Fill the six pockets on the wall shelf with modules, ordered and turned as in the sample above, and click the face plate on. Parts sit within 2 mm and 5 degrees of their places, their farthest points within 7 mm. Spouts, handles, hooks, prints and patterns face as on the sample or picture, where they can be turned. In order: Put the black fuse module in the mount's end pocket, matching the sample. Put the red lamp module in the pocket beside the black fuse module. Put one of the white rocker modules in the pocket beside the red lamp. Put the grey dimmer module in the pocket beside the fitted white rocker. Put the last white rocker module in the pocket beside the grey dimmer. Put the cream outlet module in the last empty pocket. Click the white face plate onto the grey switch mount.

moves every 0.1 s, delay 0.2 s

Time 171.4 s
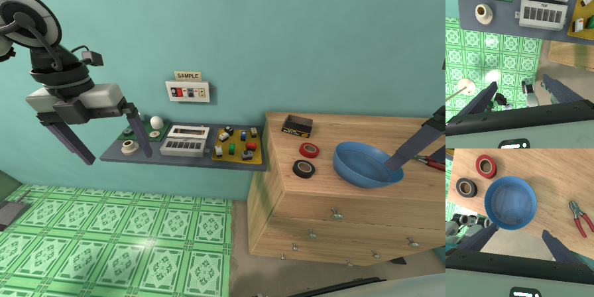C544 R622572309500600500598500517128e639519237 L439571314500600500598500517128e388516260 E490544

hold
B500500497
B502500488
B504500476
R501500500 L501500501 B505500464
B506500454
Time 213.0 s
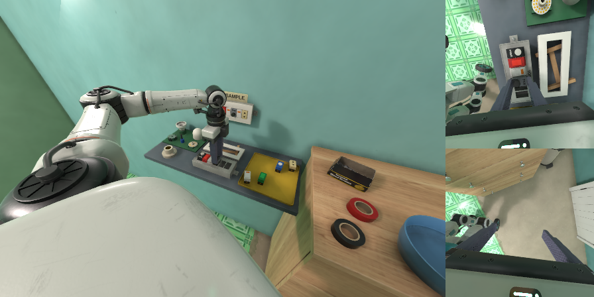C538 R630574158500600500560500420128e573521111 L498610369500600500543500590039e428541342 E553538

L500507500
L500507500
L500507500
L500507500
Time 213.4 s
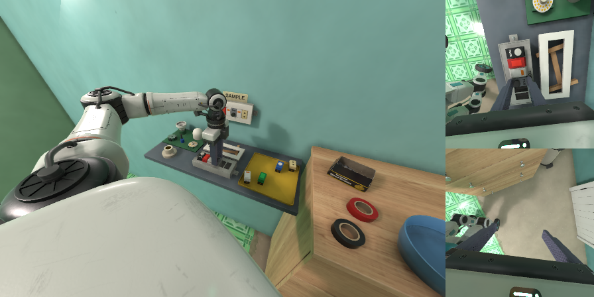C538 R630574158500600500560500420128e573521111 L498612369500600500543500590039e428541342 E553538

L500509500
L500511500
L500514500
L500516500
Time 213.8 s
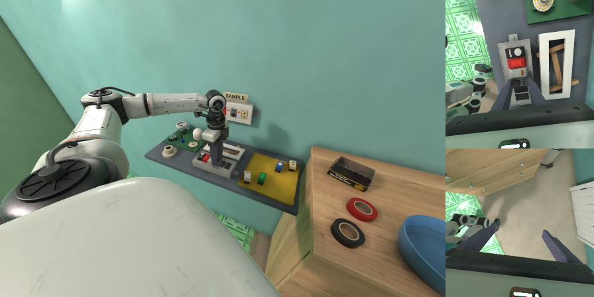C538 R630574158500600500560500420128e573521111 L498613370500600500543500590039e428541342 E553538

L500502502
L500502501
hold
hold
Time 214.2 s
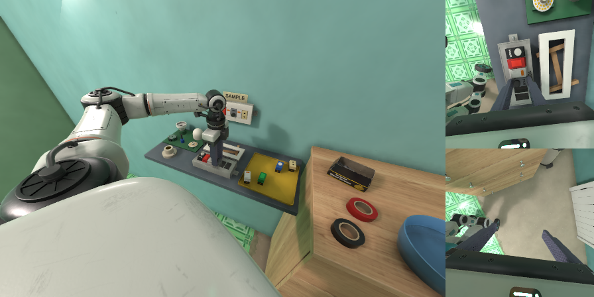C538 R630574158500600500560500420128e573521111 L498613369500600500543500590039e428541342 E553538

hold
hold
L500500500
hold
hold
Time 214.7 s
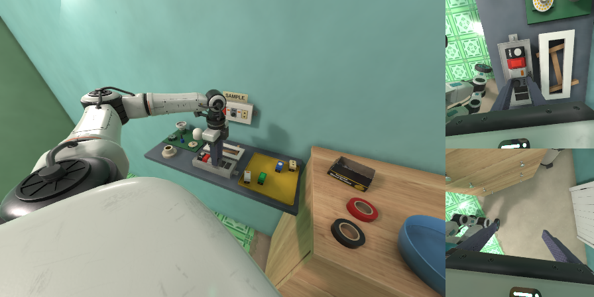C538 R630574158500600500560500420128e573521111 L498613369500600500543500590039e428541342 E553538

hold
L500500500500500500510
hold
hold
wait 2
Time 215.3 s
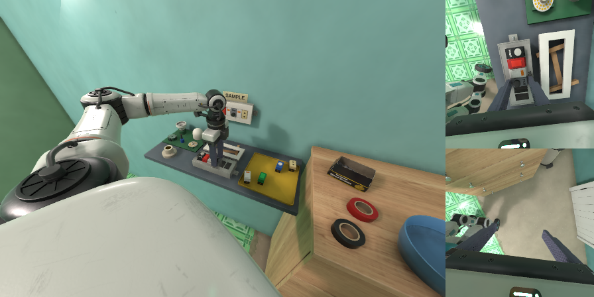C538 R630574158500600500560500420128e573521111 L498613369500600500543500590049e428541342 E553538

L500494500
L500485500
L508479495500498500500
L520477488500495500503
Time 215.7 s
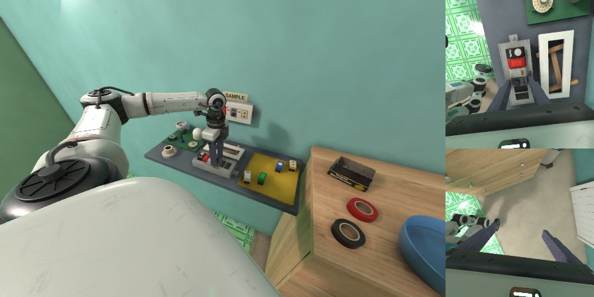C538 R630574158500600500560500420128e573521111 L498611369500600500543500590049e428541342 E553538

L533483480500492500500
L542491473499490501500
L546498471499489501500
L546503471500488500500
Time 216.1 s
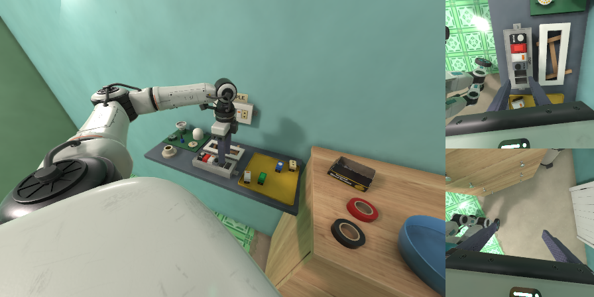C538 R630574158500600500560500420128e573521111 L508603363500600500534500594049e434540344 E553538

L538508476500490499500
L526512483500494499500e523501505
L514512491500497500500e513500503
L506509497500498499500e505501501
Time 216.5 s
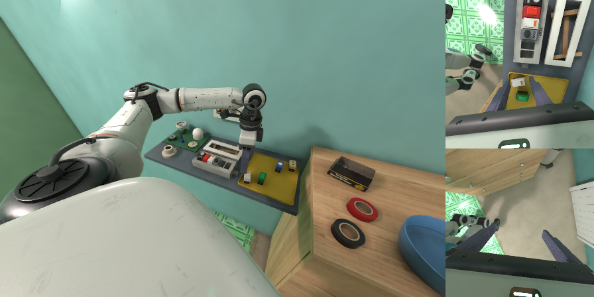C538 R630574158500600500560500420128e573521111 L526605351499600500519500598052e450541349 E553538

L502506499e500501500
L500503500
hold
hold
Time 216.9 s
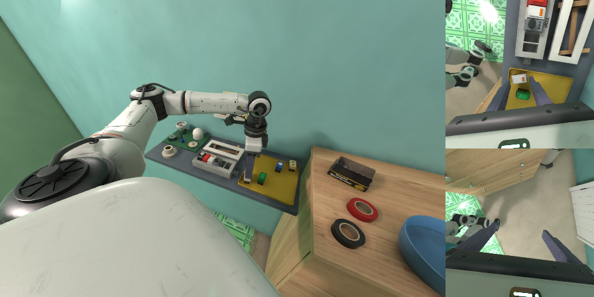C538 R630574158500600500560500420128e573521111 L529608350500600500517500599052e454541350 E553538

L500502500
L500508500
L500514500
L500514500
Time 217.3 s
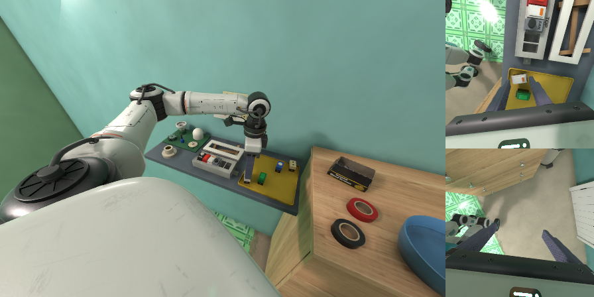C538 R630574158500600500560500420128e573521111 L529609350500600500517500599052e454541350 E553538

L500510500500500501460
L500505500500500500460
L500501500500500500460
L500500500500500500460
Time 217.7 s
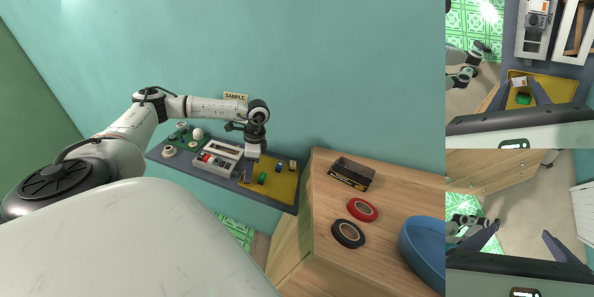C538 R630574158500600500560500420128e573521111 L529614350499600500517500599052e454543350 E553538

L500500500500500500490
L500500500500500500490
L500498500500500500490
L500488500
L500477500
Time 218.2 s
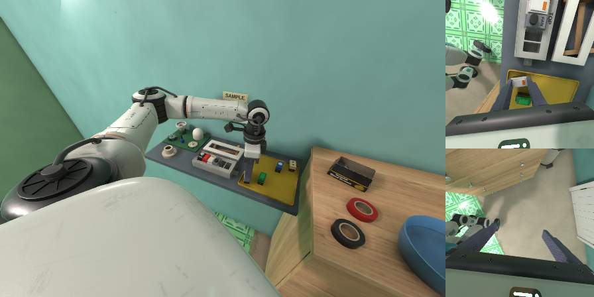C538 R630574158500600500560500420128e573521111 L529615350500600500517500599039e454543350 E553538

L496467502500502499500
L490463507500504498500
L475472516500508497500
L460486526500511495500
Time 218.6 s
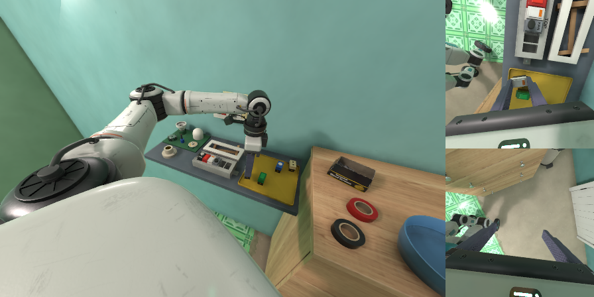C538 R630574158500600500560500420128e573521111 L528606350500600500518500598039e453540350 E553538

L453497530501513494500
L455503529502513495500
L467512522501510496500
L481518513501506498500
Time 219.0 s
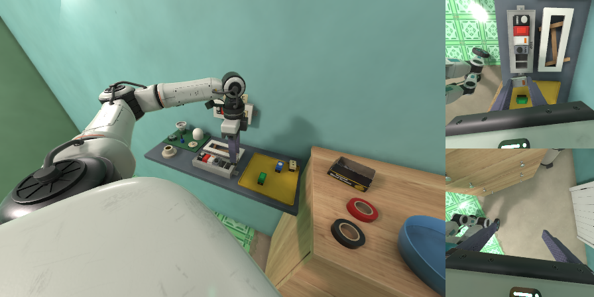C538 R630574158500600500560500420128e573521111 L513598360508600500533497594039e435540345 E553538

L492517506
L498511501
L500506500500500500500
hold
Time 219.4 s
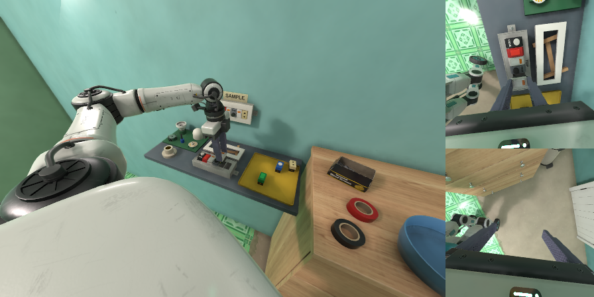C538 R630574158500600500560500420128e573521111 L503604366512599501542494590039e425541340 E553538

L500501500
hold
hold
hold
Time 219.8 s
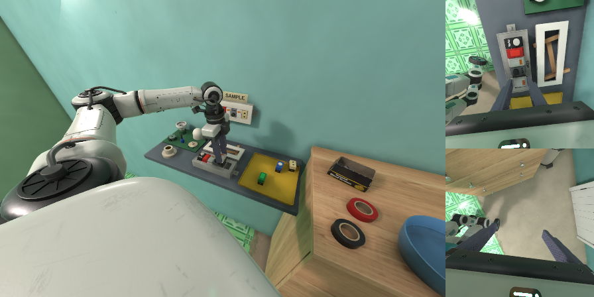C538 R630574158500600500560500420128e573521111 L503606366512599501542494590039e425541340 E553538

hold
L500501500
L500503500
L500504500
L500505500
L499504499
L498503499
